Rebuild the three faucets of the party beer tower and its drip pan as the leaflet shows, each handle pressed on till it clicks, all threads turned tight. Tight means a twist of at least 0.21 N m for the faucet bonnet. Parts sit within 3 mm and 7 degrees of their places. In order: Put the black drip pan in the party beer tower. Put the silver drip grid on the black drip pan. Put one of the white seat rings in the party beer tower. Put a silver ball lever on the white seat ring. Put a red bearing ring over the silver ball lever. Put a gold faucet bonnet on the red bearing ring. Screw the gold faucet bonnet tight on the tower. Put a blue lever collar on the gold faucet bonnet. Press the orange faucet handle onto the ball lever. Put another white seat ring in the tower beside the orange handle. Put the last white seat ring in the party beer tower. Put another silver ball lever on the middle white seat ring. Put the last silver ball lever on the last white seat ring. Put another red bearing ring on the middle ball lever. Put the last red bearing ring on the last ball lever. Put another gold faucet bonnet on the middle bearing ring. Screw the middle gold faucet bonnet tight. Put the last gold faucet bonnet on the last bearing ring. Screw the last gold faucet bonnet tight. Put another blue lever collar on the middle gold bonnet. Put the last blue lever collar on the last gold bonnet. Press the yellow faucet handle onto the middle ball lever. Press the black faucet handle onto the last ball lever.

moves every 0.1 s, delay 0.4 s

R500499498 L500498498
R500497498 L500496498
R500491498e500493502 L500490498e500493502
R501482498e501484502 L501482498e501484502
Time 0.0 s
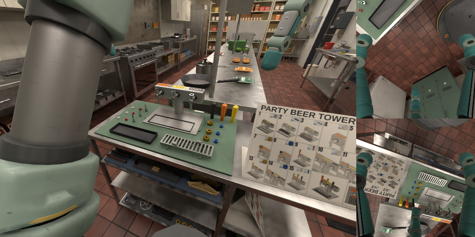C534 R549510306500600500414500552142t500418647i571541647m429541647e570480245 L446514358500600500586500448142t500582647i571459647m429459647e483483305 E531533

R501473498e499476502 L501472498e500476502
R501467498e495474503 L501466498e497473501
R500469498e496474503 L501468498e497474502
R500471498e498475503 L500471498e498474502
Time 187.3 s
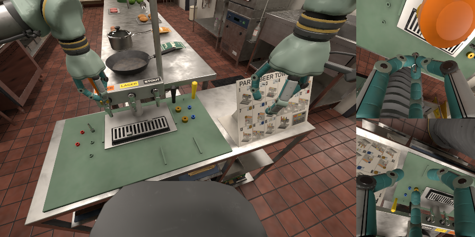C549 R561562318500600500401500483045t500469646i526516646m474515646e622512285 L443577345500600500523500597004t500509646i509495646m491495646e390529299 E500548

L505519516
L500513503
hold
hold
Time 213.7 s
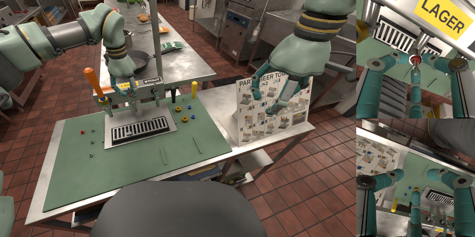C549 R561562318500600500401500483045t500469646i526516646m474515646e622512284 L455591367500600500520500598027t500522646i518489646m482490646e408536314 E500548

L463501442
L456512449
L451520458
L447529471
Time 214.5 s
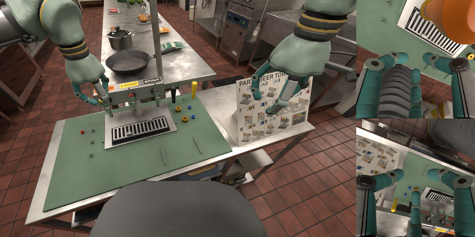C549 R561562318500600500401500483045t500469646i526516646m474515646e622512285 L438581340500600501520499598028t500522646i519489646m481489646e385532294 E500548

L450544515
L453544520
L455544524
L457545527
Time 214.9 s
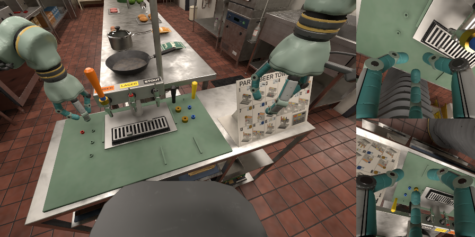C549 R561562318500600500401500483045t500469646i526516646m474515646e622512285 L420594336501600500520500598028t500522646i519489646m481489646e374540283 E500548

L460545529
L465544528
L471542525
L481534517501500501500
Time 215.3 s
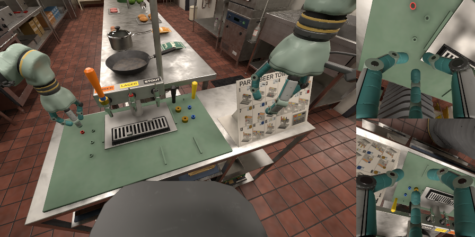C549 R561562318500600500401500483045t500469646i526516646m474515646e622512285 L403610342501600499521500598028t500522646i519489646m481489646e371547280 E500548

L491524509
L498512502
L501504500
hold
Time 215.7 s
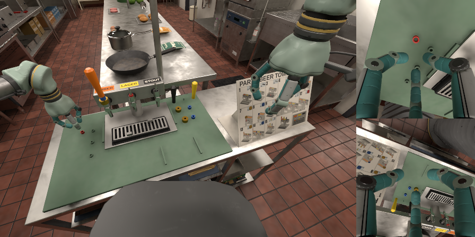C549 R561562318500600500401500483045t500469646i526516646m474515646e623512285 L390626352501600499520501598028t500522646i519489646m481489646e374554285 E500548

hold
hold
hold
hold
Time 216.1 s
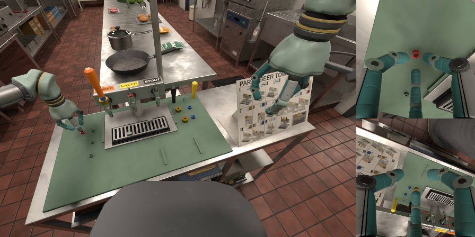C549 R561562318500600500401500483045t500469646i526516646m474515646e623512284 L387633355500600500521500598028t500522646i519489646m481489646e375557287 E500548

L502498499
hold
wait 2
L501504498
L502510497
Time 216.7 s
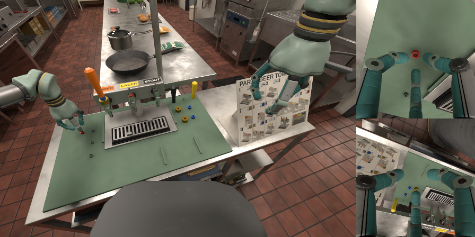C549 R561562318500600500401500483045t500469646i526516646m474515646e623512285 L388633355500600500520500598028t500522646i519489646m481489646e375557287 E500548

L502517497
L501520498
L500518498
L500513499
hold
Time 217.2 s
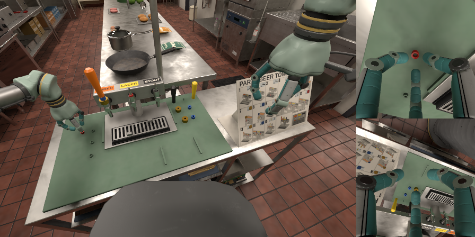C549 R561562318500600500401500483045t500469646i526516646m474515646e622512285 L388634354500600500520500598028t500522646i519489646m481489646e375558287 E500548

L501501499
hold
hold
L501500499500501500500t500496500i497502500m503502500
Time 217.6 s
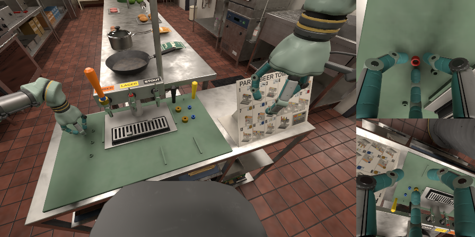C549 R561562318500600500401500483045t500469646i526516646m474515646e623512284 L388641354500600500521500598028t500522646i519489646m481489646e376561287 E500548

L501500499500502500500
L500500499500503500500t500496500i496502500m504502500
L500500499500503500500t500495500i496502500m504503500
L499500499500503500500t500496500i496502500m504503500
L499500499500503501500i496502500m504503500
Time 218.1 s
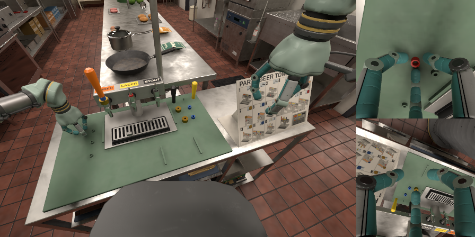C549 R561562318500600500401500483045t500469646i526516646m474515646e622512285 L388641354500600500521500598028t500522646i519489646m481489646e376562288 E500548

L499500499500503501500t500498499i497502499m504503498
L499499500500503501500t500495498i494504497m508505496
L499491500t500493497i492505496m510506495
L501479498
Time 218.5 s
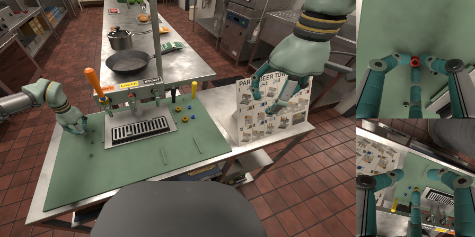C549 R561562318500600500401500483045t500469646i526516646m474515646e622512285 L388641354501600500524500597019t500516646i515491646m484490647e376562288 E500548

L507462490501500500500t500495498m507504497
L515450481
L524444474i494503497
L530444471500499500500
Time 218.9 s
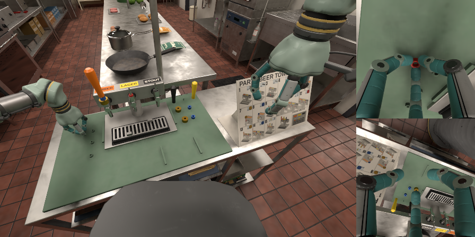C549 R561562318500600500401500483045t500469646i526516646m474515646e622512285 L388641354500600499527501596012t500513646i512493645m487493646e376561288 E500548

L535447472
L539448474
L542450477499499500500
L544450479e506475506
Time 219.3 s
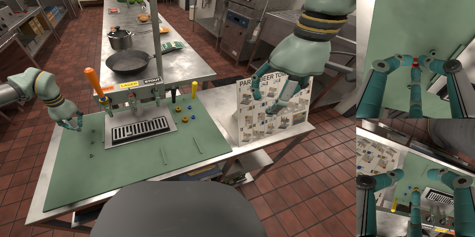C549 R561561318500600500401500483045t500469646i526516646m474515646e623512284 L392627350500600501527500596011t500513646i511493645m487493646e372555282 E500548

L547451483
L550452487499499500500
L553455493
L555458498
